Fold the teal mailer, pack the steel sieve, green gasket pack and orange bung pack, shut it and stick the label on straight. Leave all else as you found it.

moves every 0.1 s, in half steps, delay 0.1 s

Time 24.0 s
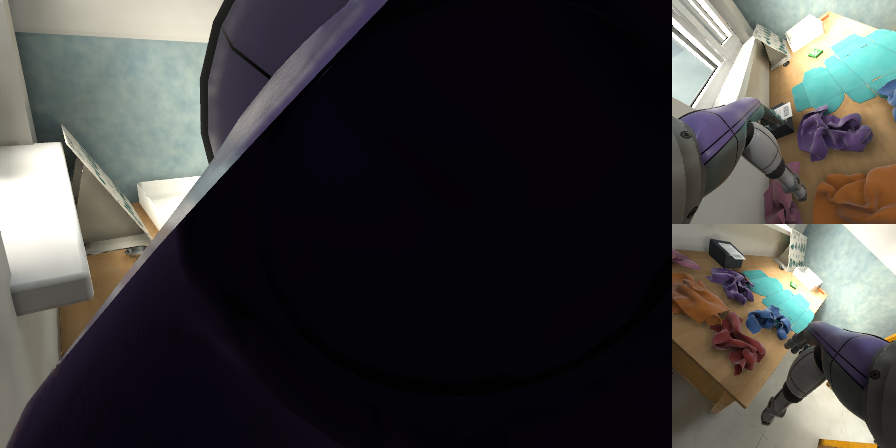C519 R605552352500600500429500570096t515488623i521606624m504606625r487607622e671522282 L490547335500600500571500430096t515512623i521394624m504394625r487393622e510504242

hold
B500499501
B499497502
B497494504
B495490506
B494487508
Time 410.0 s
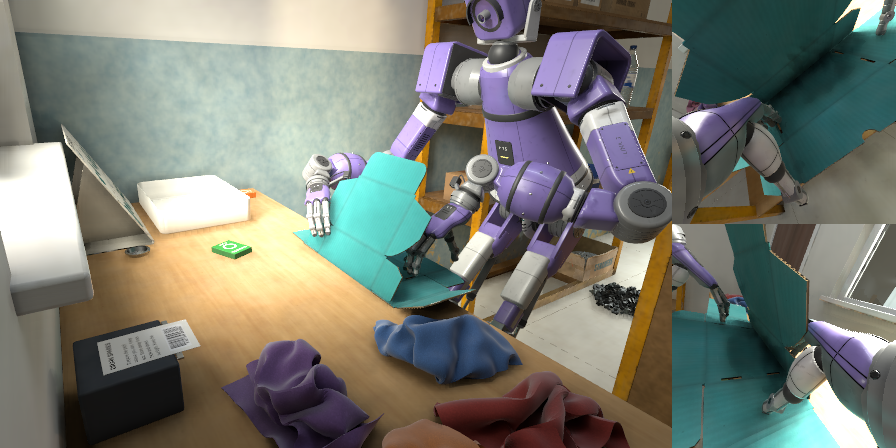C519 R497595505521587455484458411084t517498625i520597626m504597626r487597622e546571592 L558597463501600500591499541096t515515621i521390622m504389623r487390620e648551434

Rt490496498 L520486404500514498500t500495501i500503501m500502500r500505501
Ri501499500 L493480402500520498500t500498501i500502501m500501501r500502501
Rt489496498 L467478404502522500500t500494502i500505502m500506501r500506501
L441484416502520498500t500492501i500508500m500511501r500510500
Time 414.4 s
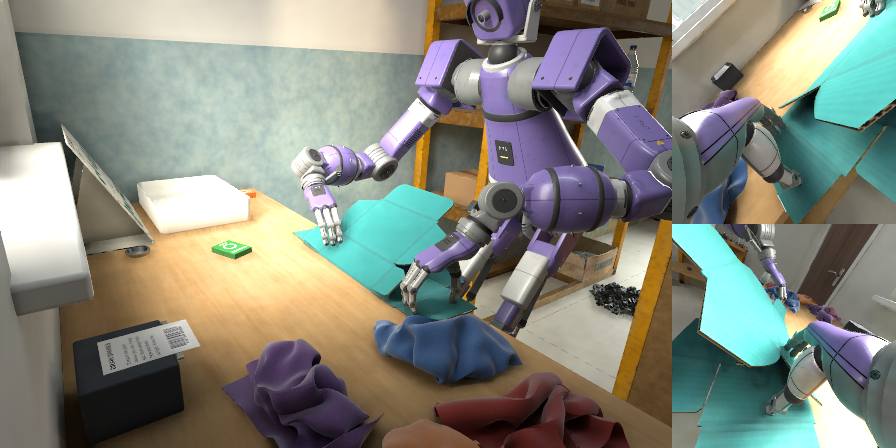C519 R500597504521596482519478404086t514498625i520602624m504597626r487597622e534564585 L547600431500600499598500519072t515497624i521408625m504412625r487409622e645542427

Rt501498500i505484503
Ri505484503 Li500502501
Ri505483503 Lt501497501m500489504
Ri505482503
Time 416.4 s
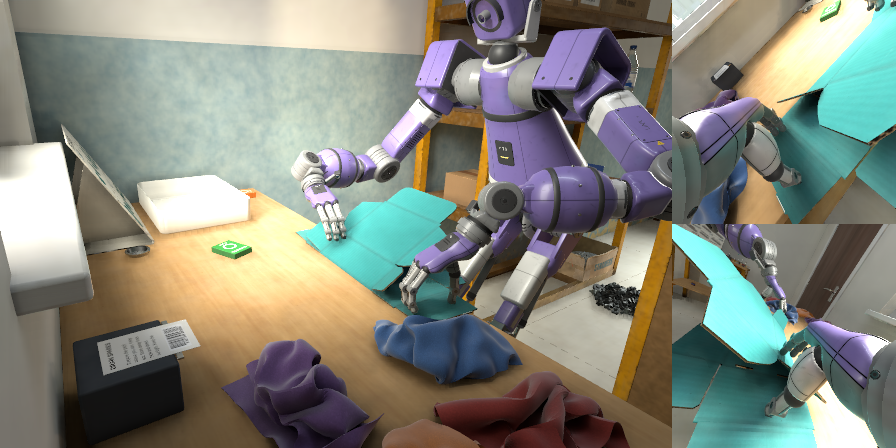C519 R501596505524593472522467408081t514497624i525589627m504597626r487597622e535565586 L547600431500600500598500519069t515495625i521411625m504410624r487409622e644542427

R519540495522482509500t501500501i500496500 Lt501498500i500501500
R521544495522484509500t500499500i500495500 Lt501499500
R520544497519490505500i501495500
R518542497i502494501 Lt501500500i500500501
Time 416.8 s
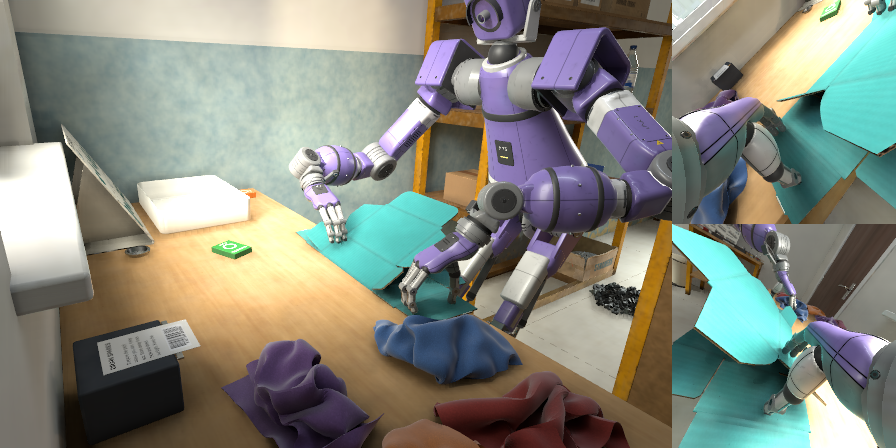C519 R502596504521596480530474408084t515497625i520596625m504597626r487597622e533564584 L547600431500600500598500519069t514495624i521411625m504410624r487409622e644542427

R516540498515494504500 Lm500500501
hold
Ri504491502
Ri505491502
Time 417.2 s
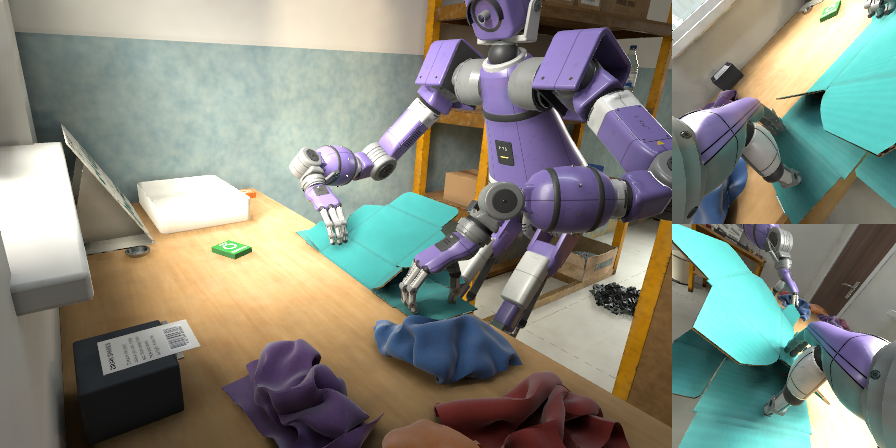C519 R502597504521596481531475408086t515496624i519597625m504597626r487597622e533564584 L547600431500600500598500519069t514495624i521411625m504410625r487409622e645542427

hold
hold
Ri506491502
R514538500
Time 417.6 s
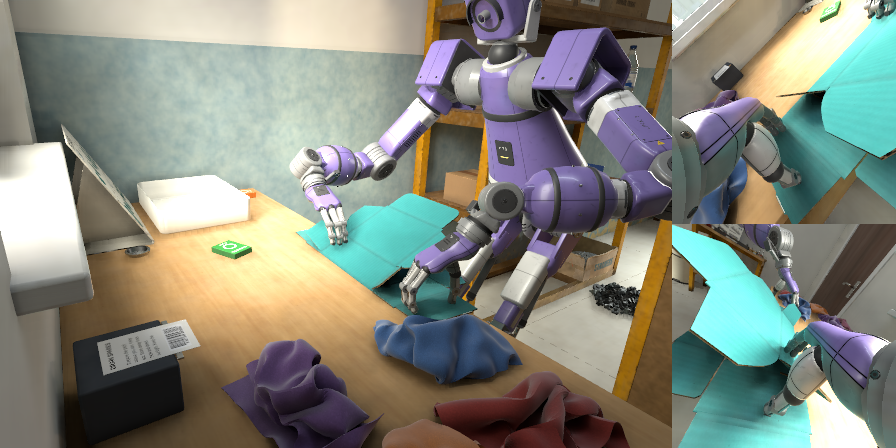C519 R502597504520596481531475408086t515496624i519597625m504597626r487597622e533564584 L547600431500600500598500519069t514495624i521411625m504410625r487409622e645542427

Ri506491502
Ri506491502
hold
Rt499500500i506491502
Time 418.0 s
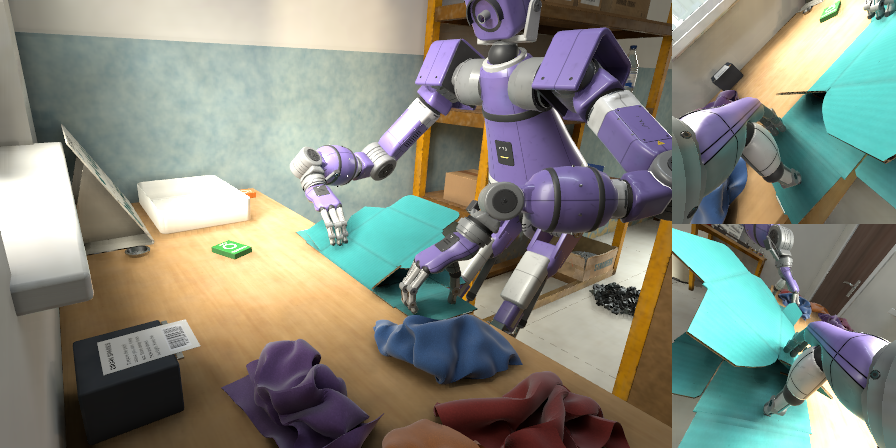C519 R502597504520596482531476408086t515497624i520597625m504597626r487597622e533564584 L547600431500600500598500519069t514495624i521411625m504410625r487409622e645542427

R512534500508494499500i507491502 Lt501501500
R500528498499500494500
R487522496490506489500
R482518499484512486500t498502500
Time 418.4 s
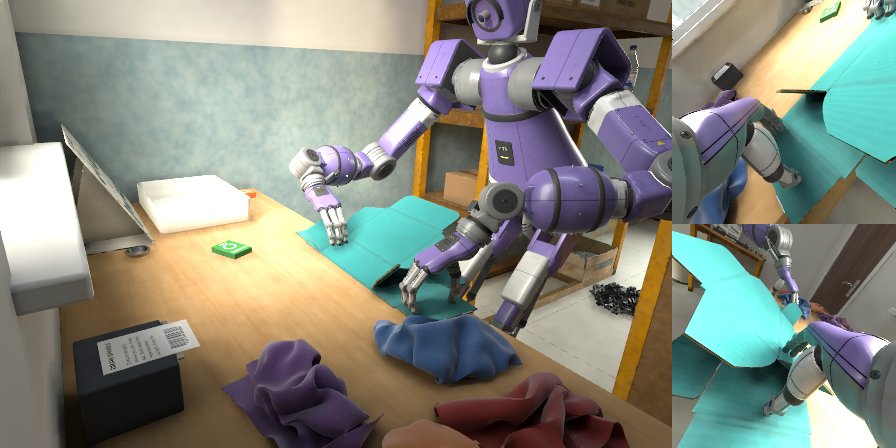C519 R501597504522595480528474408086t517495624i524595626m504597626r487597622e533564584 L547600431500600500598500519069t515495624i521411625m504410625r487409622e645542427

R478516501480518487500t496503500
R482516503482526487500t493504500i499497500
R484516502482532487500t491504500i498499500
R486516502482534489500t490504500i498502499
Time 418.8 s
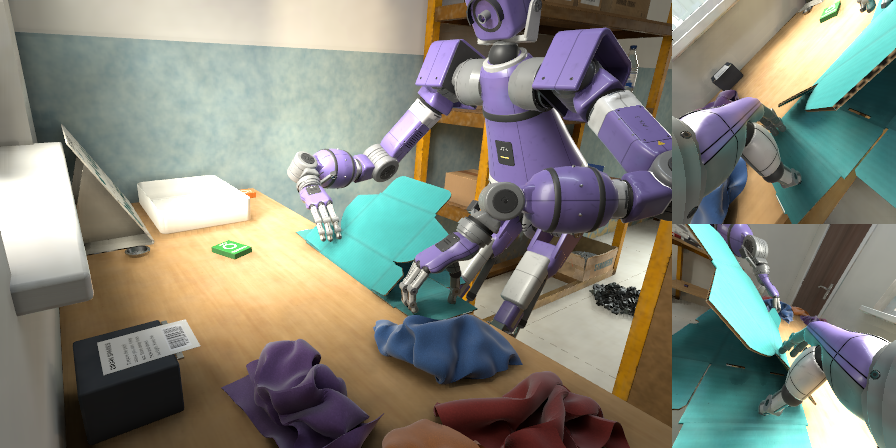C519 R497595504526590466510462408084t521495624i526590627m504597626r487597622e537566587 L547600431500600500598500519069t515494624i521411625m504410625r487409622e645542427

R486516502484536490500t489504500i498503499
R488518502487536492500t489504500i498503499
R488516500489538494500t489504501i497503500
R488516500491538495500t488504501i498502500
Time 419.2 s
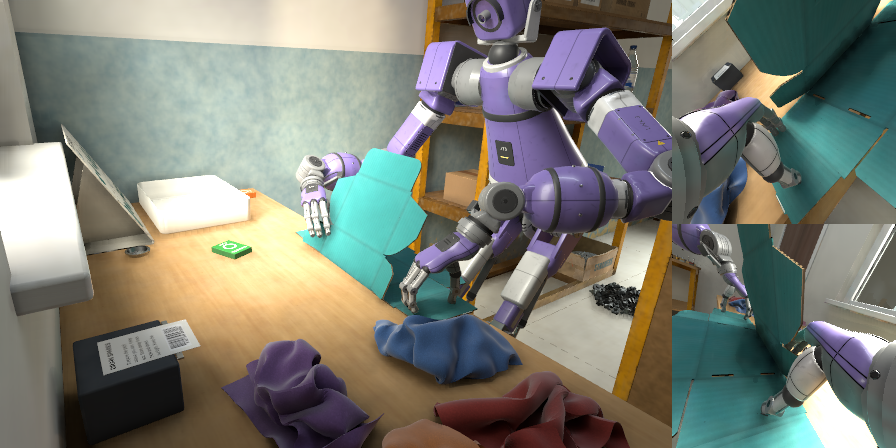C519 R494594505521586453483456412085t518496624i524594626m504597626r487597622e545570591 L547600431500600500598500519069t515495624i521411625m504410625r487409622e645542427

R488514500491534495500i498502500
R488512498495520497500t489505500
R487508496502506498500t490504499
R485500492509492495500
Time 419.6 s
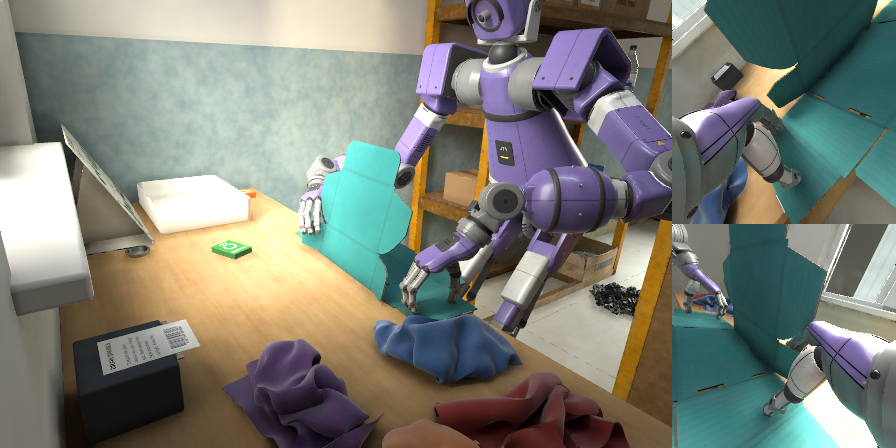C519 R492594505515585449465457417084t514498625i521596626m504597626r487597622e549572593 L547600431500600500598500519069t515495624i521411625m504410625r487409622e645542427

R483492493517484491500
R483484493524480488500t503498500
R485484492528480486500t508497501i500502500r500499500
R483488493524486486500t508502501i500499500m500499500
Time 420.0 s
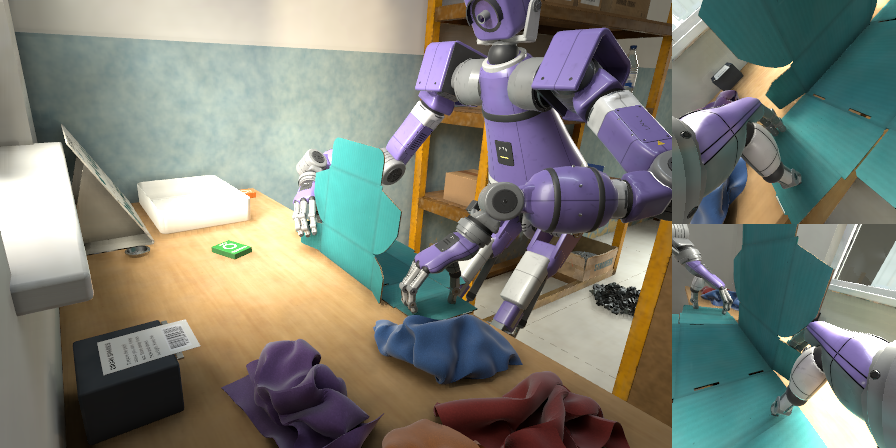C519 R490592505527590465473472408083t508499624i521596626m504597626r487597622e536565588 L547600431500600500598500519069t515495624i521411626m504410625r487409622e645542427

R481494493521492489500t505508501i500496501m500497500r500497500
R475502496516504487500t502517501i499491501m500495500
R468510501512516486500t501499499i500498499r500496500
R461518508506528485500t500496499m500497500r500496500
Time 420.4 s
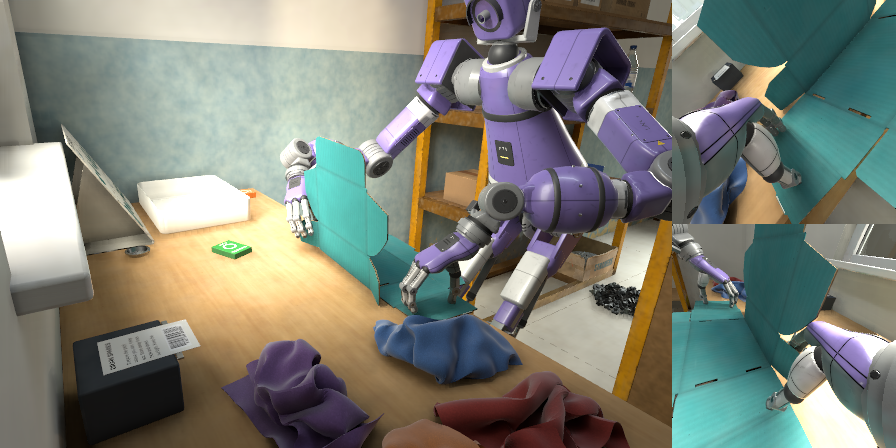C519 R486591504536591478472488405068t515509626i521591627m504593625r487595622e529560583 L547600431500600500598500519069t515495624i521411626m504411625r487409622e645542427

R461520512502530486500i500501499
R475516508501520492500t500504500m500498500r500499500
R490508502t500509500i500496501m500497500
Rt500501500i500498500m500499500
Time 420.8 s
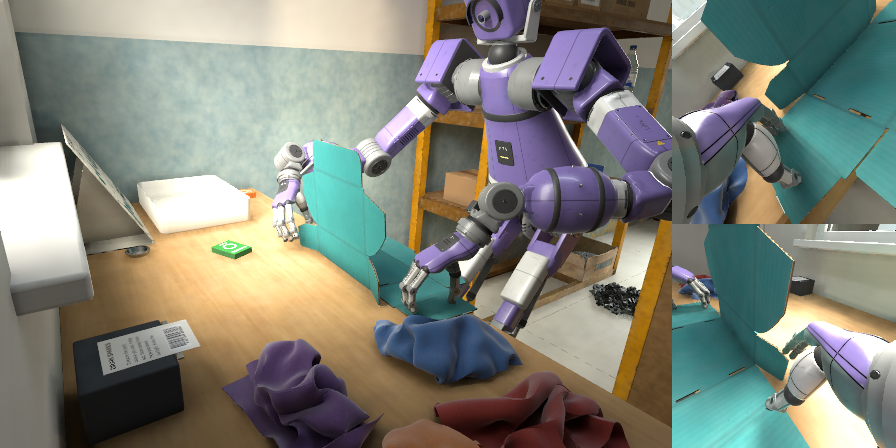C519 R480594506539588473456492410071t515505625i521592625m504591626r487591622e529561583 L547600431500600500598500519069t515495624i521411626m504411625r487409622e645542427

Rt500495500i500500499m500501500
Ri500501500
Ri500501500
R497502496
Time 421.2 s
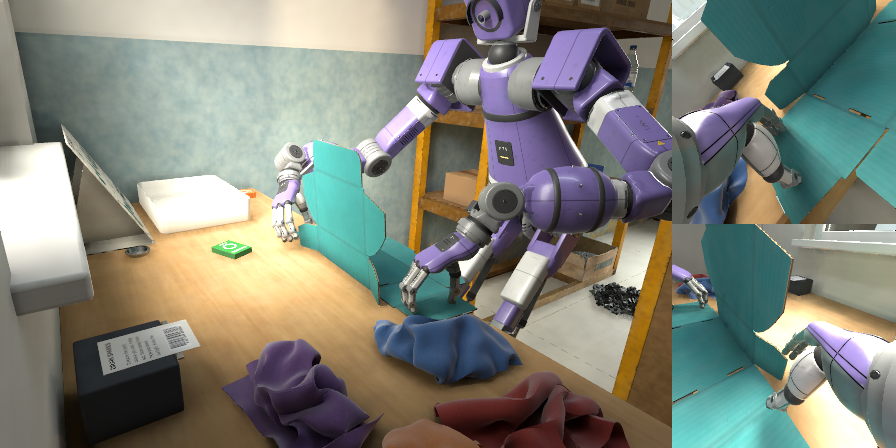C519 R480594506539588473456492410073t515503625i521591626m504591626r487591622e529561583 L547600431500600500598500519069t515495624i521411626m504410625r487409622e645542427

R497504494
hold
hold
R497502505500502500500t500498500
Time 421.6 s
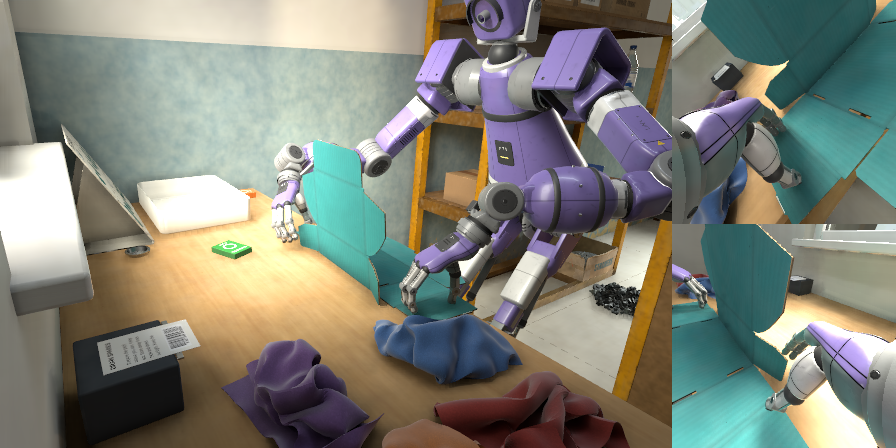C519 R480594506539588473456492410073t515503625i521591625m504591625r487591622e529561582 L547600431500600500598500519069t515495624i521411626m504410625r487409622e645542427

R490502528502516498500t500502500i500497500m500497500r500497500
R488500554504530497500t500505500i500496500m500495500r500496500
R511498561504524501500t500509500i500495500r500496500
R543498554505510505500t500509500i500493500m500493500r500494500
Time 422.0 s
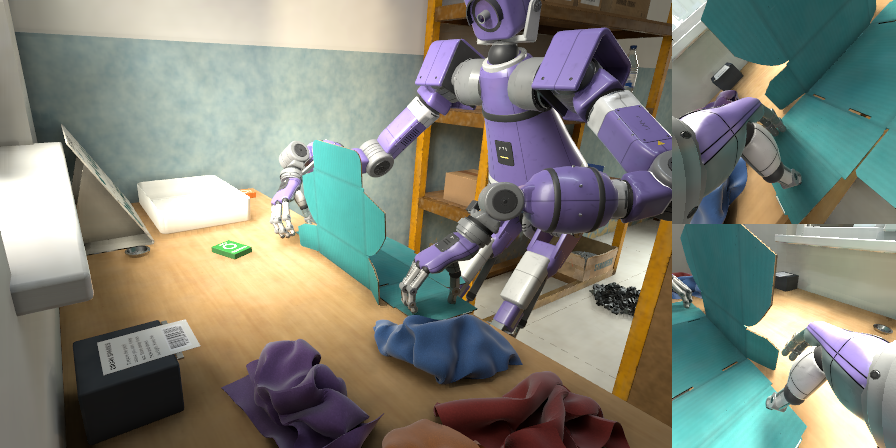C519 R479594515535589469443494418065t515507625i521587625m504587626r487588622e534563593 L547600431500600500598500519069t515495624i521411626m504411625r487409622e645542427

R566498534508498513500t500509500i500489500m500489500r500489500
R573496513511490517500t500509500i500488500m500488500r500488500
R566498484511484517500t500509500i500489500m500489500r500488500
R558500457511476517500t500509500i500494500r500494500
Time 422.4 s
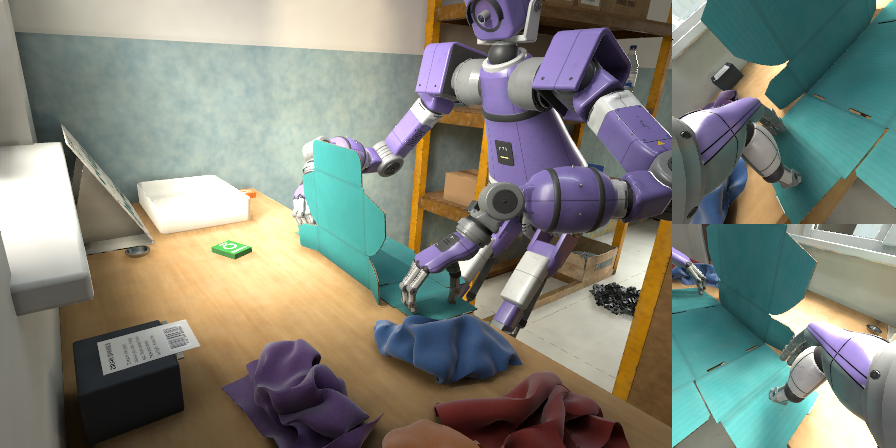C519 R494593519525594477449493415041t515518625i521574626m504574626r487575622e543565603 L547600431500600500598500519069t515495624i521411625m504410625r487409622e645542427

R558500441509470517500t500510500i500494500m500494500r500494500e497510470
R561498434506468515500t500511500i500492500m500492500r500492500e496512462
R557500439506468513500t500506500i500494500m500494500r500494500
R550502444506468513500t500506500i500494500m500494500r500494500
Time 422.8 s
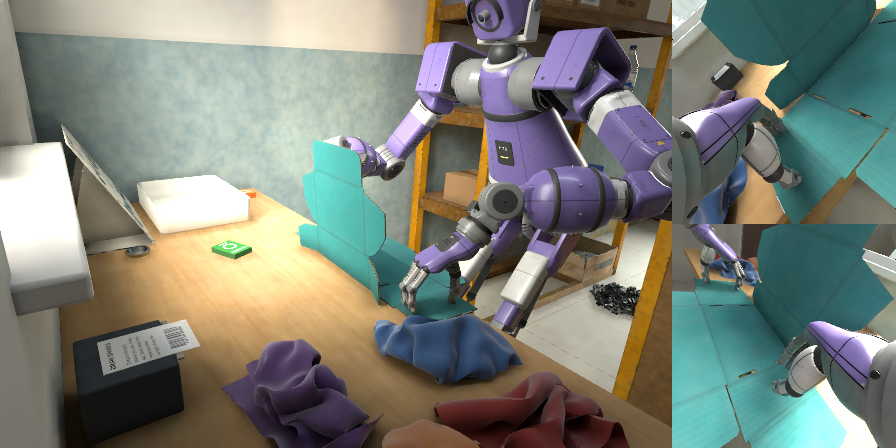C519 R506593507518598487470493405021t515529625i521565626m504565626r487566622e542567596 L547600431500600500598500519069t515495624i521411625m504410625r487409622e645542427

R542502443504466514500t500505500i500494500m500494500r500494500
R533504438500466514500t500506498i500497499m500498499r500493500
R522506434498466514500t501515495i500492497m500495498
R515508429498464514500t500504500i500496500m500495500r500496500
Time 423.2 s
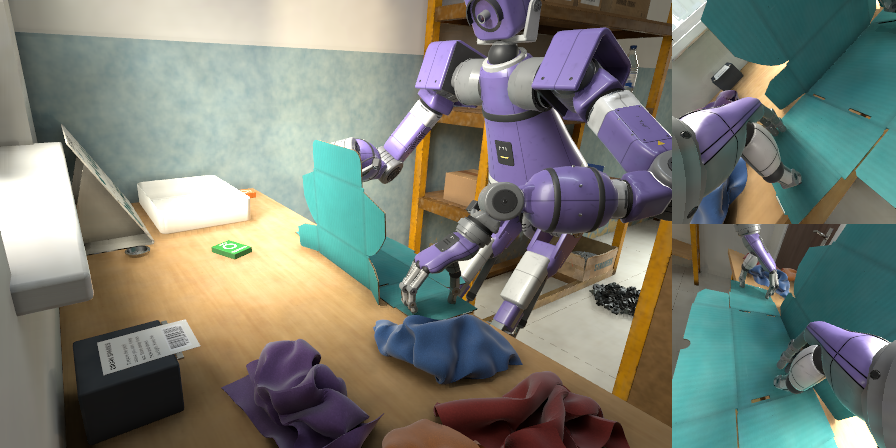C519 R514594495509599492496492400007t515538623i521559624m504560625r487559622e538567587 L547600431500600500598500519069t515495624i521411625m504410625r487409622e645542427

R508512432496466513500t500504499i500497500m500498500
R504514437496470511500t499494502i500503501m500500501r500497500
R501516453497478509500t500501501i500497500m500496500r500494500
R499516468497486505500t500501501i500497501
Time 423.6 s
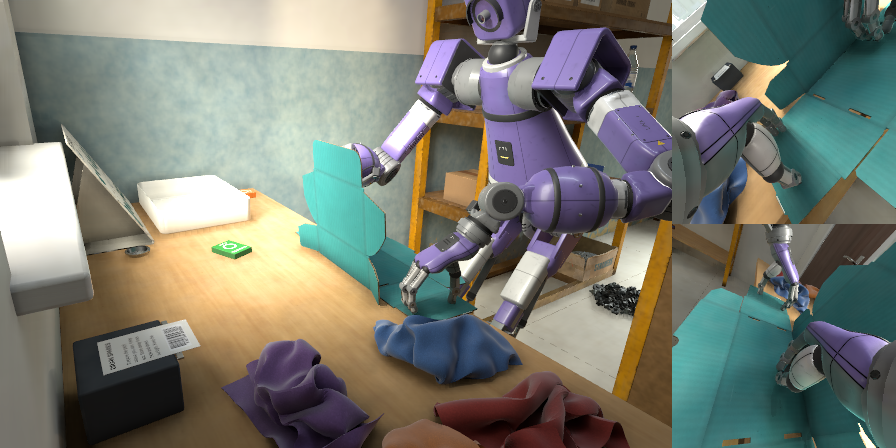C519 R515596482503600491518491402004t515538624i521557625m504557625r487555622e535566575 L547600431500600500598500519069t515495624i521411625m504411625r487409622e645542427

R498522484498494502500t500504501m500495500
R497528494t500504500i500495500m500496500
R498530498t501509497i500494498m500497499
R498534498t502520491i499488495m500494497 L509524503
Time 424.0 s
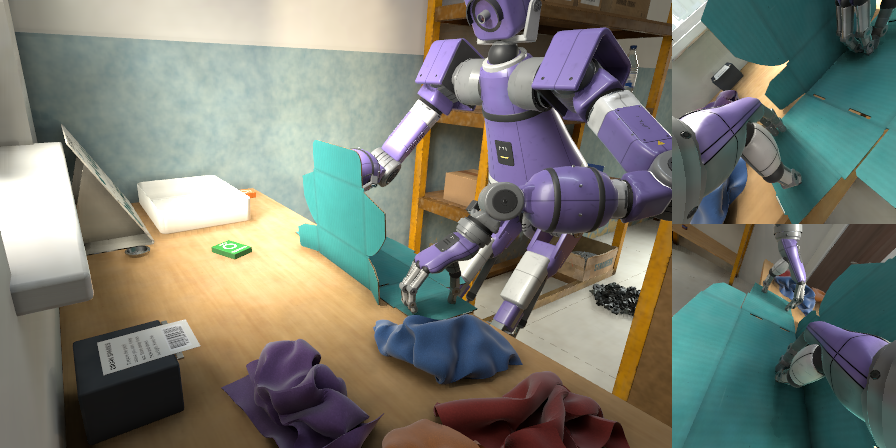C519 R515599480502599490521489403000t516542625i521553626m504551625r487551622e536566574 L547600431500600500598500519069t515495624i521411626m504410625r487409622e645542427

R500536498t503530485i498482492m501492496 L509496505503498491500e497490492
Rt503530485i498482492m501493496 L507464507501496494500e502478488
L503444508500494500500t500501500
Ri496484492 L507450517501494504500
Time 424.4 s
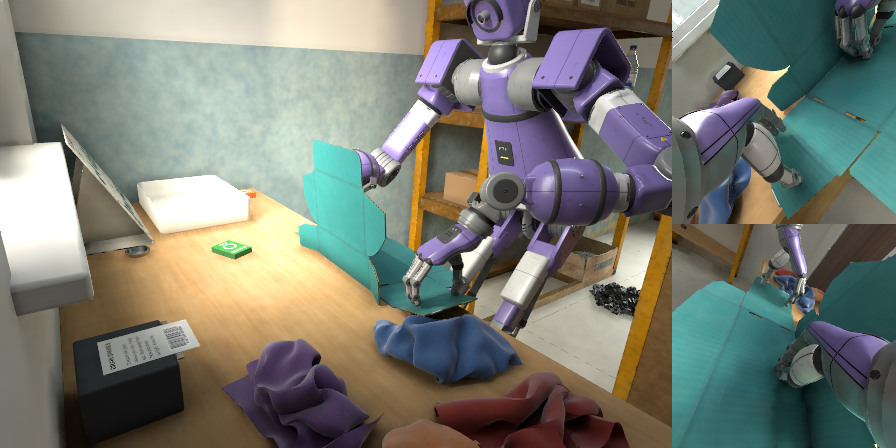C519 R514600480502599489521489403000t516546623i523551625m505547623r487551622e536566574 L549593433501600500598499522070t515495624i521411626m504410625r487409622e646538426

L519468544503490508500
Rt503526486i496484492 L531486568504486514500t500499500m500501500r500501500
Ri495486493 L540496589505484517500
L542500601503484520500
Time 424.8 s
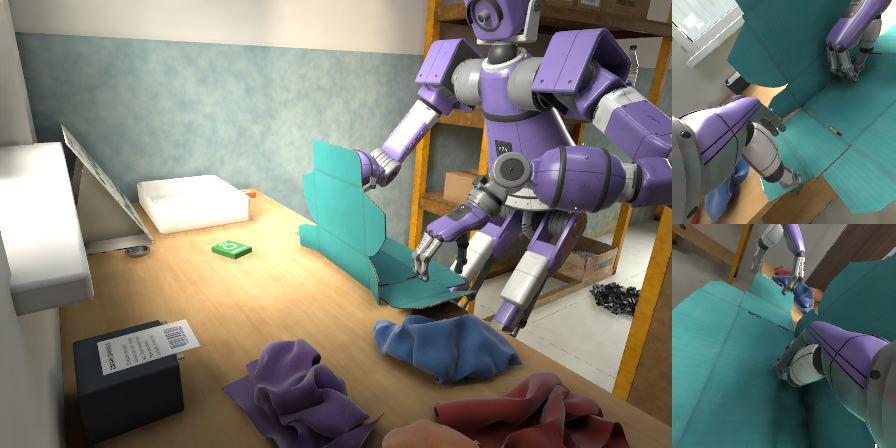C519 R514600480502599489521489403000t515547623i524550625m505547623r487551622e536566573 L555589446491600502595508531070t515495624i521411626m504411625r487410622e653539427

L530504605499484518500
L518508603495486517500r500501500
L506514606491488518500i500501499
L500522605487488518500e490598591
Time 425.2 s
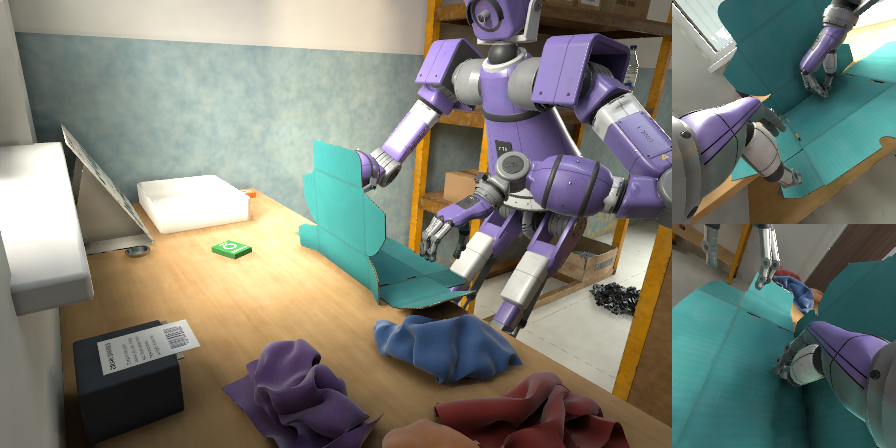C519 R514600479502599488521488403000t515549622i524547624m505548623r487551622e536566573 L559590469477597497589522540069t515495624i521411626m504411625r487411622e656554440

L492528582485490521500
L486534557485494521500i500499500
L487546534485498519500r500499500
L491552520483500519500
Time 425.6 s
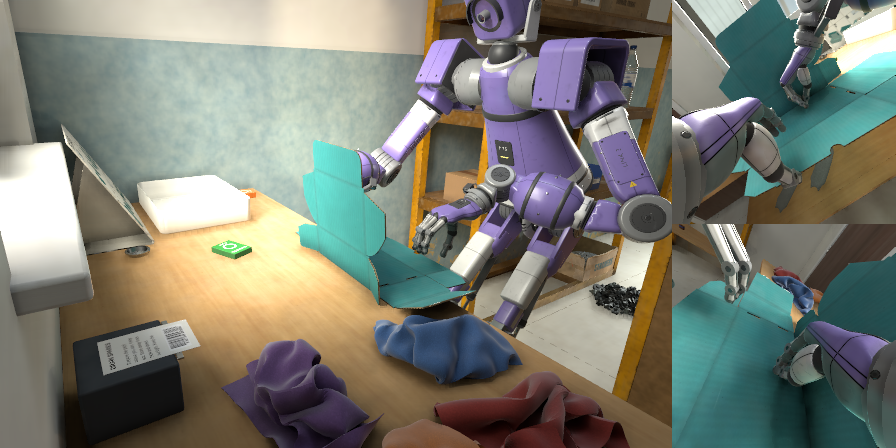C519 R514600479502599488521488403000t515549622i524547623m505549623r487551622e536566573 L556597482464592485582539541069t515495624i521411625m504411625r487411622e656567456

L495536509
L498514502497502505500
hold
hold
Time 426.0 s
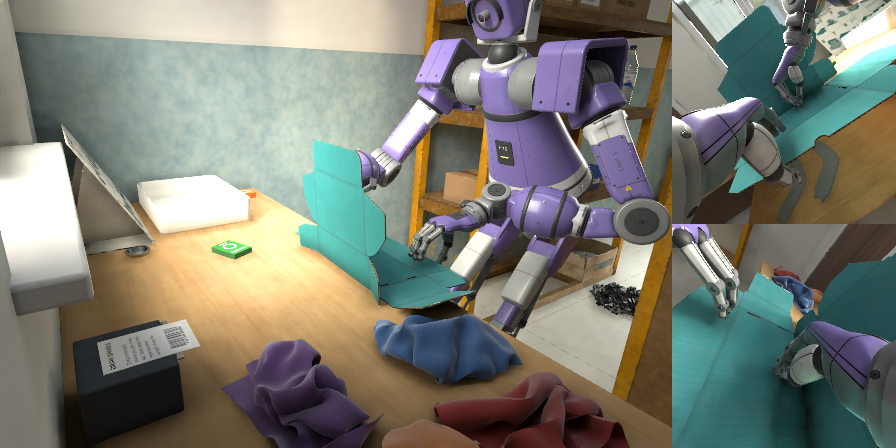C519 R514600479502599488521488403000t515549622i524547623m505549623r487551622e536566573 L556601483459589480580546539069t515495624i521411625m504411625r487410622e658568459

L478502485498498502500
L462500474497498505500e472506490
L469490481
Rt504523488 L484476490i500501500r500501500
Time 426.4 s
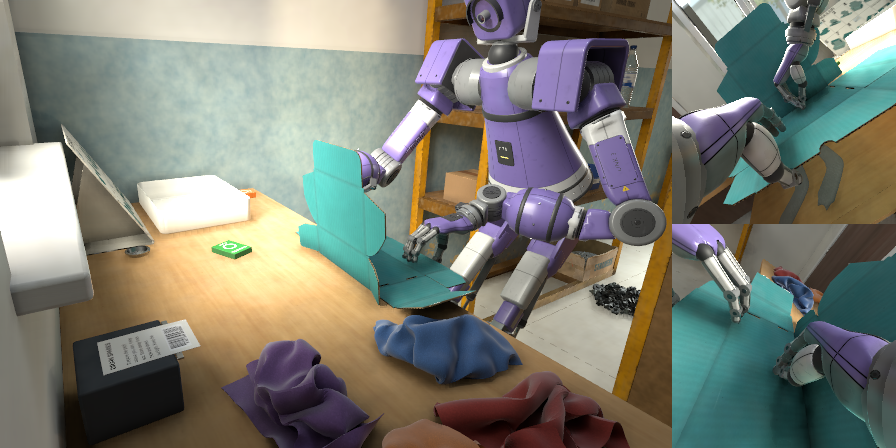C519 R514600479502599488521488403000t515549622i524547623m505549623r487551622e536566573 L551601480457588479579548539073t515499624i521411625m504411625r487410622e654569457

L487456492
L482444489500500500500t500496501i500504500m500503500r500502500
L473442484503500495500t500492501i500503500m500501500r500506500
L467448481504500489500t500484501i500506501m500503500e450498479
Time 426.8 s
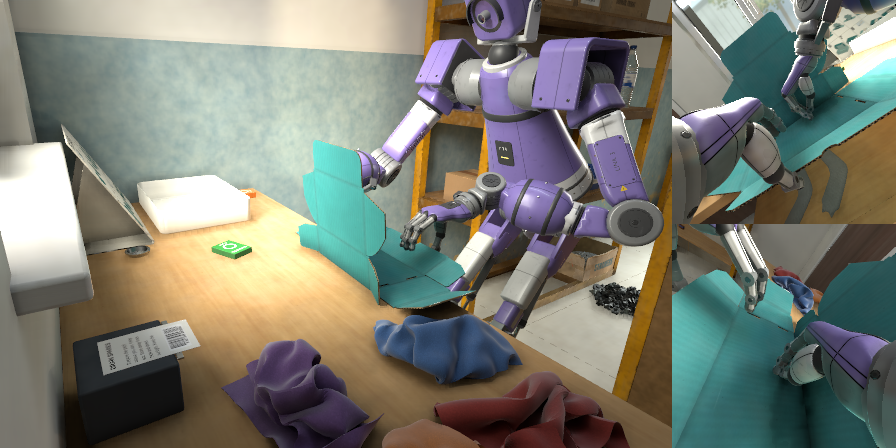C519 R514600479502599488521488403000t515550622i524547623m505549623r487551622e536566573 L548591478459589480580546539073t516502624i521414625m504413625r487413622e650569455

L462460475507500483500t500473499i500510500m500505499e436498475
L456472474511502476500t501473499i500511500e428496477
L449486471512504474500t501473497i500511499m500505499e422492478
L443494468512506474500t501481497i500505499
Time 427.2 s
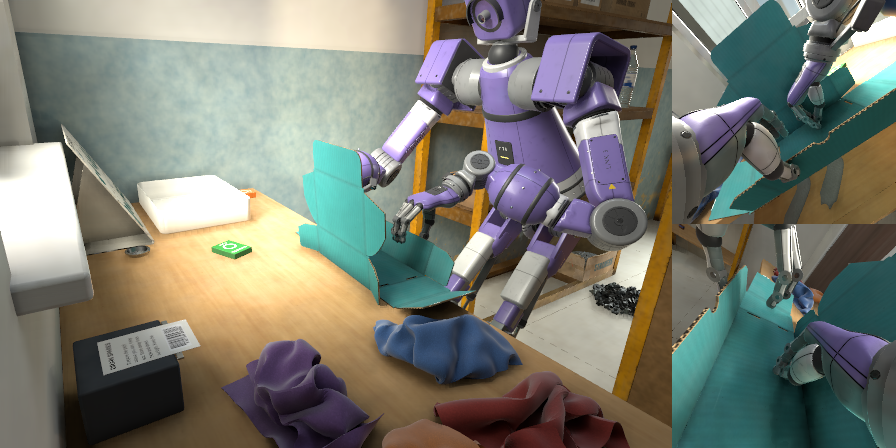C519 R514600479502599488521488403000t515550622i524547623m505549623r487551622e536566573 L540586473473595487586530541045t516482624i521426625m504418624r487417622e636568450

L443506468512504476500t501484497i500503499
L445516468509502480500i500501500
L453526473506500487500t501484496i500510499m500510500r500502500
L462530479503500493500t500491498i500508499m500511500r500508500
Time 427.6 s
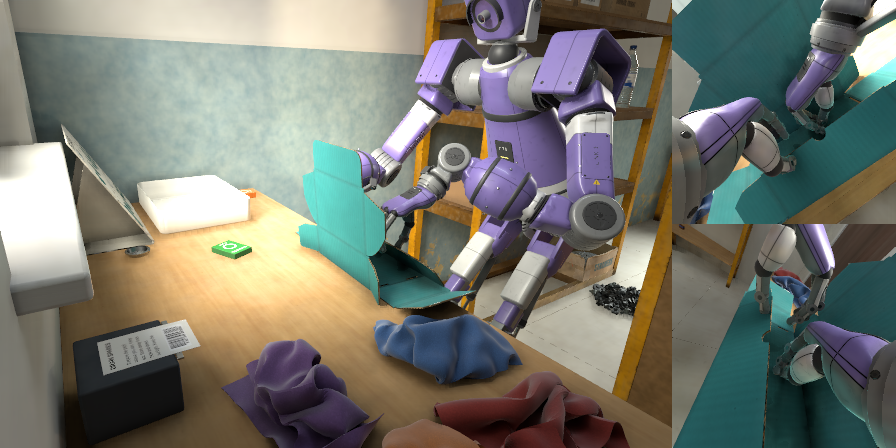C519 R514600479502599488521488403000t515550622i524547623m505549623r487551622e536566573 L530589468487599494590515541031t516472623i521431624m504422624r487417622e624566449

L473532484t499498500i500502500m500507500r500513500
L482538487t500501500i500495501m500500501r500512500
L488536490t500494500i500498501m500502501r500505500
Lt501490499i500501500m500503500
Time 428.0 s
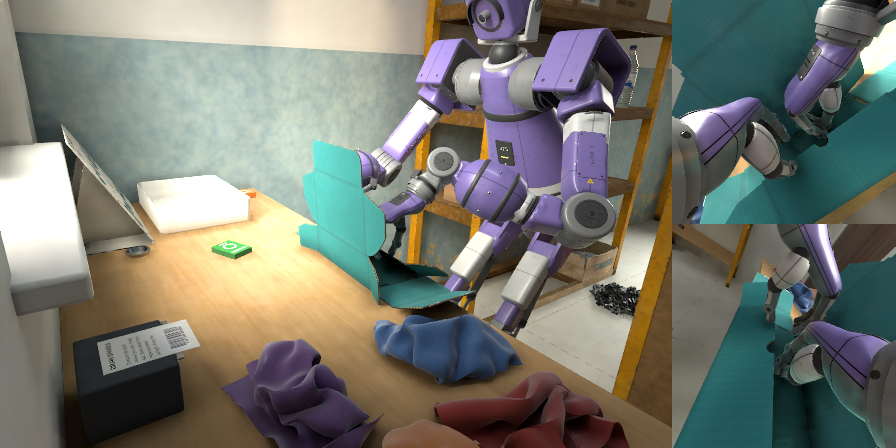C519 R514600479501599488521488403000t515550622i524547624m505549623r487551622e536566573 L526590467488599495590513541035t514481623i521432625m504428625r487430622e621566449

Lt502488499i500503499
Lt502487498i500503499
L498532490t502486499m500501500
L508516497498500500500
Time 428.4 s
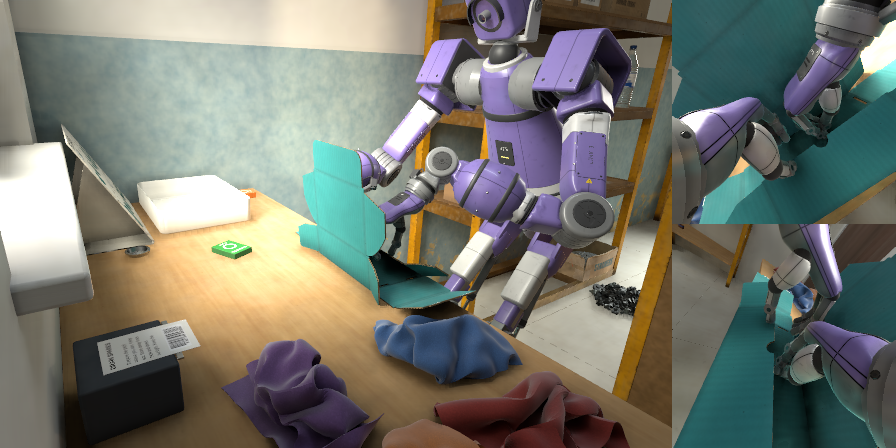C519 R514600479501599488521488403000t515550622i524547624m505549623r487551622e536566573 L526590467489599495590512541031t514479623i521436624m504432624r487429622e620566449

L519500503500500498500t501498502i500493502m500497501r500499500
L528490508502500498500t500501501
L534486513503500495500t500506501i500493501m500496500r500498500e515496492
L537492515503500493500t499507500i500495500m500496500r500497500e513496492
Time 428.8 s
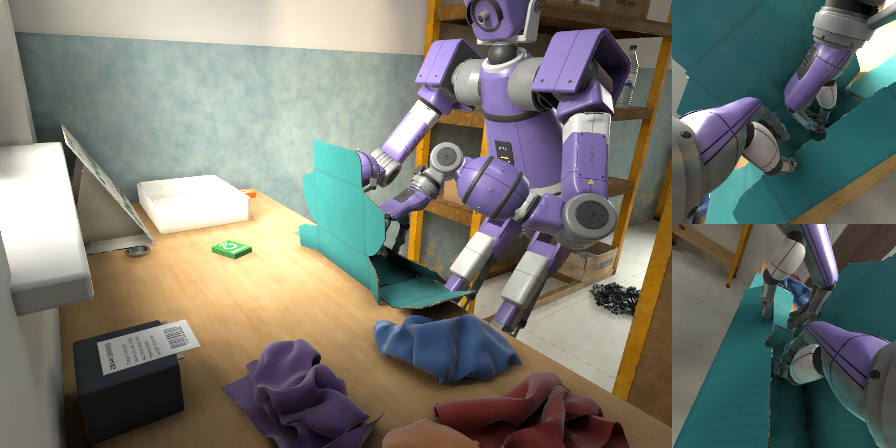C519 R514600479502599488521488403000t515550622i524547623m505549623r487551622e536566573 L532588469492600497591508541033t515477624i521429626m504429625r487428622e622566448

L532498513503498491500t500504500i500498500m500499500r500499500
L526508512505496491500t499508500i500494500m500494500r500494500
L518516511505496491500t500505500i500498500m500497500r500497500
L511522508503498491500t500509500i500493500m500493500r500492500
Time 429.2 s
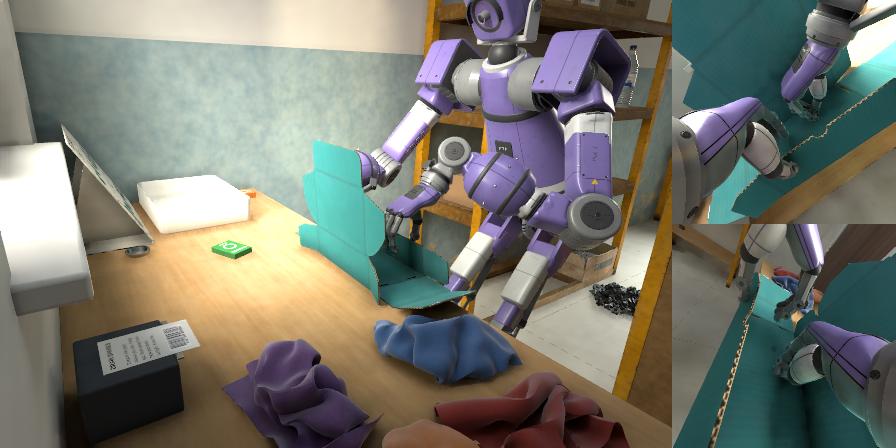C519 R514600479502599488521488403000t515550622i524547623m505549623r487551622e536566573 L538589472498600499590502543047t515486625i521424625m504423625r487423622e624566449

L505522505t500504500i500498500m500498500r500498500
L500522502501500496500t500508499i500493500m500493500r500493500
L498522500t500501500i500497500m500497500r500497500
L498524500502500498500t500504500i500492500m500492500r500492500
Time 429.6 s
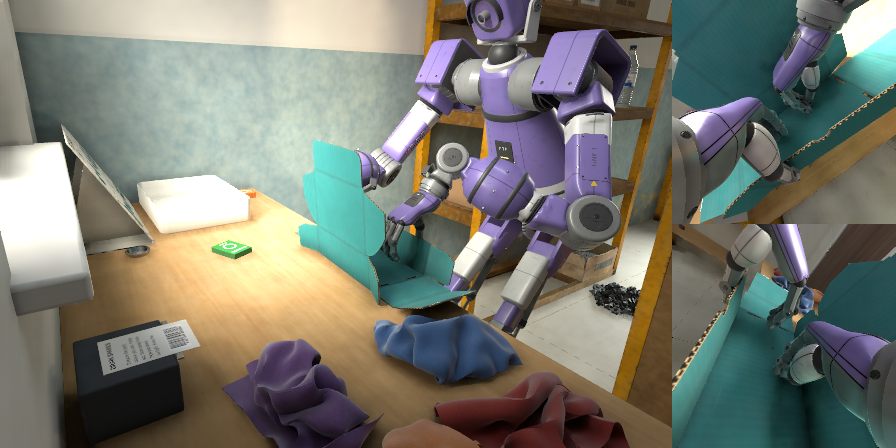C519 R514600479502599488521488403000t515550622i524547623m505549623r487551622e536566573 L539593473501600500590499544060t515493624i521418626m504418625r487417622e625567450

L498526500t500507500i500488500m500489500r500489500
L498526498t500515500i500486500m500484500r500485499
L498528498t501518498i500484499m500483500r500484499
L498532498t501515496
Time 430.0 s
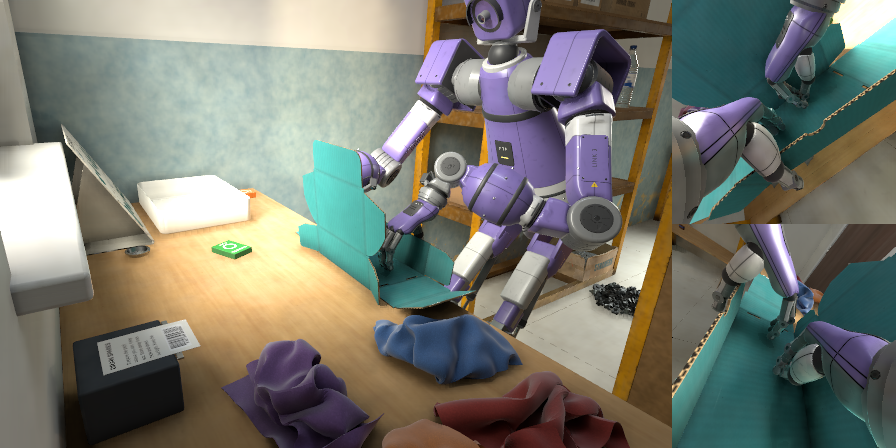C519 R514600479502599488521488403000t515550622i524547623m505549623r487551622e536566573 L539599473502600501590498544091t515508624i521402626m504401626r487401622e626568451

L498532498t501510496
L500526498
Li500503501m501500501r500501500
Lt499494502i500506502m501502501r500507500
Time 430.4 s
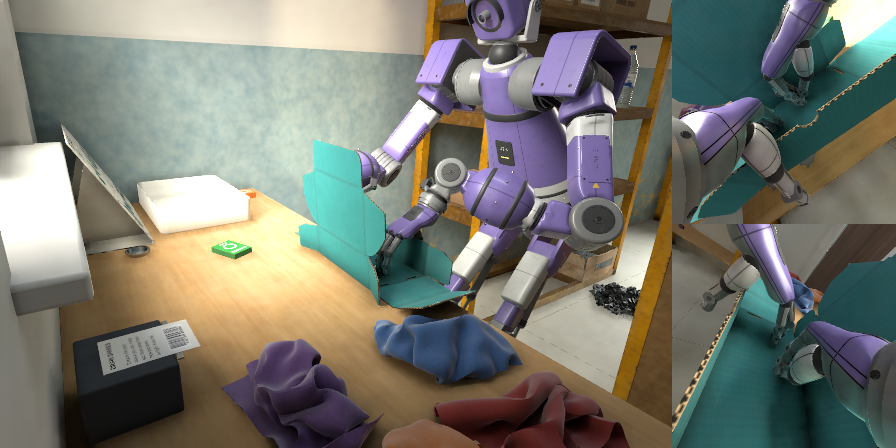C519 R514600479501599488521488403000t515550622i524547623m505549623r487551622e536566573 L538600472499600499590501544096t516518620i521397625m503400624r487396621e628568452

Lt499491503i500506502m501503501r500509500
L502522500
hold
hold
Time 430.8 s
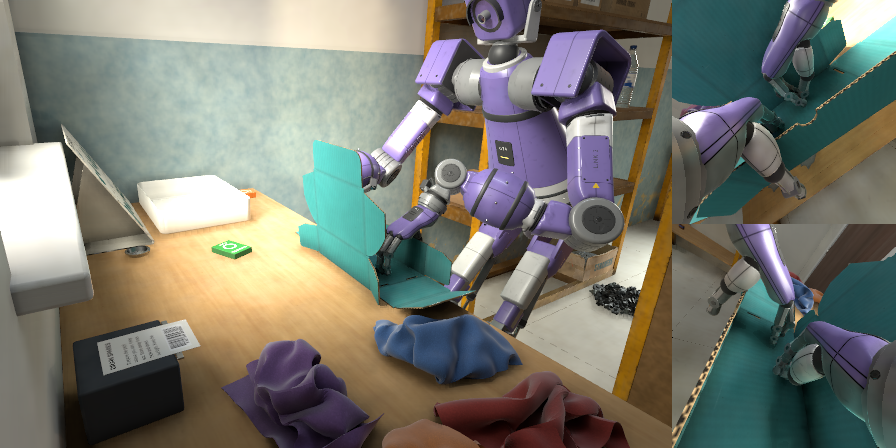C519 R514600479502599488521488403000t515550622i524547623m505549623r487551622e536566573 L538600472499600499590502544093t515509623i521401626m503401624r487405621e628569452

Lt500497501i500504500m501507501r500501500
R505518509506502499500 Lt500495502i500508499r500506500
R506494511506508499500 Lt500496502i500506500
R506474515506514499500 Lt500499501i500505500
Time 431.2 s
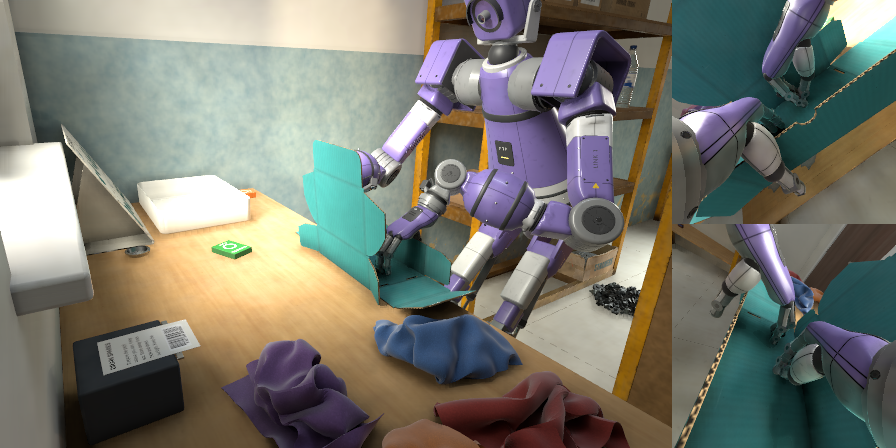C519 R515600480502600490518490402000t515551622i525548624m505549623r487551622e536567574 L538600472498600499590502544088t515506625i521403625m504403624r487409621e628569452

R500464516504520497500 Lt500501500m500504502
R498470525505524493500t503519489i495489494m500494497 Lt500502500
R495478535504530489500t501508495i496495497m500499499r500502500 Li500503501
R493482546502534486500t500493501i496503500m499505501r500505500
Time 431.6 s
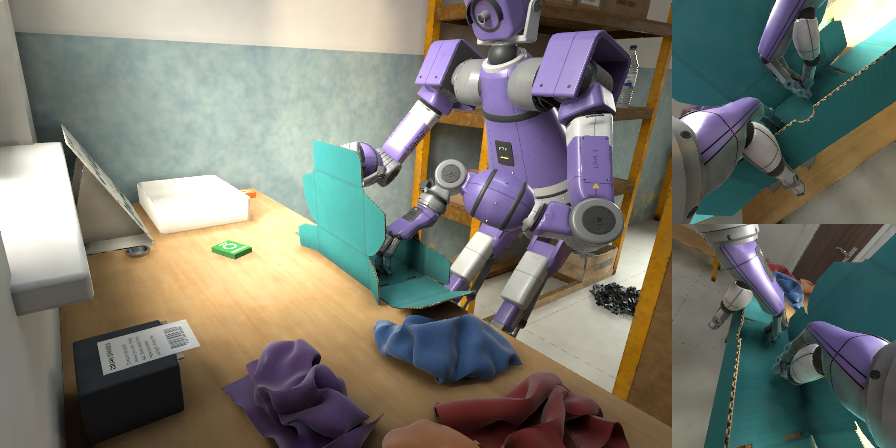C519 R515593486504600492500492400000t515551621i525548624m505550623r487552622e537567579 L538600472498600499590502544089t515507624i521403625m503403624r487411621e628569452

R492488552502534484500t500485503i496510502m499509502r500507500 Lt500501500
R488494552502534484500i498506501m499507502r500505500 Li500502500
R480498554502534484500t501485504i499507501m500508502r500505500
R472502555499532482500t500492501e522504537
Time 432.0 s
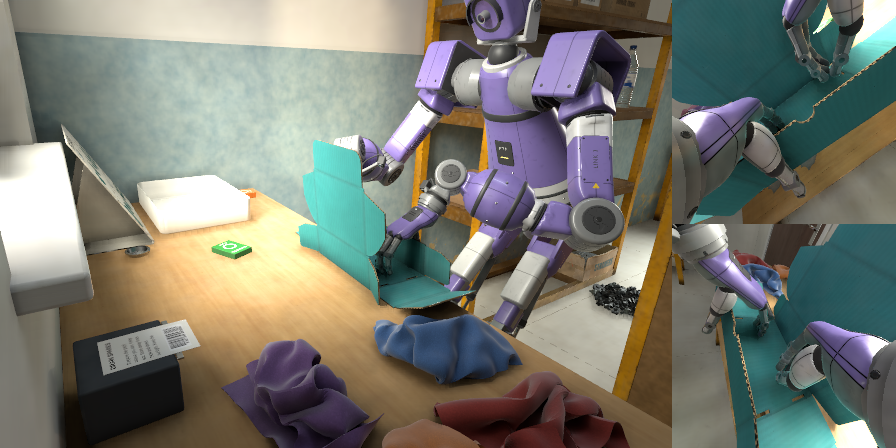C519 R512591497514599491474495404006t515537624i521557626m504558625r487558622e540568588 L538600472498600499590502544090t515508624i521403625m503402624r487411621e628569452

R466504554499530482500t500494500i500506500m500505500r500505500
R462504556497532482500i500503500m500503500r500503500 Lt501501500
R458504559497534480500t500495500i500505500m500505500r500505500
R467504560495532481500
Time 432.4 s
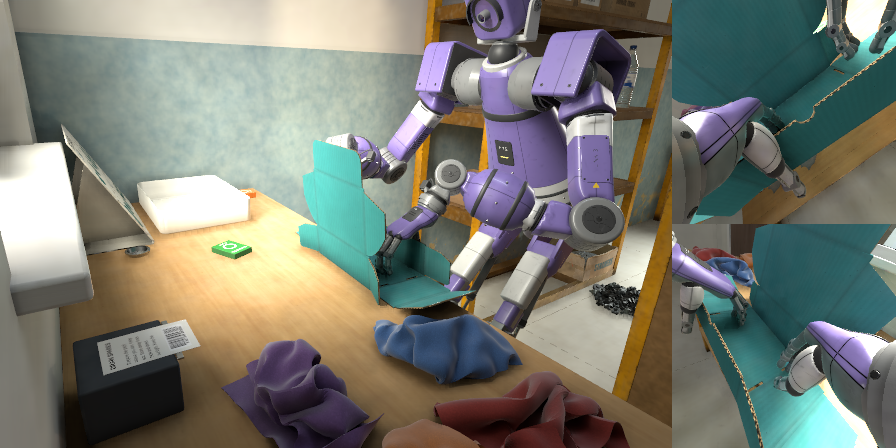C519 R505591509525595484451498413017t515531624i521563626m504563625r487563622e544568596 L538600472498600499590502544091t515509624i521403625m503402624r487411621e628568452

R480506558493532483500t500495500i500505500m500505500r500505500
R499508563492532485500
R519510572490532487500t500495500i500504500m500504500r500504500
R540516565490534487500i500503500m500503500
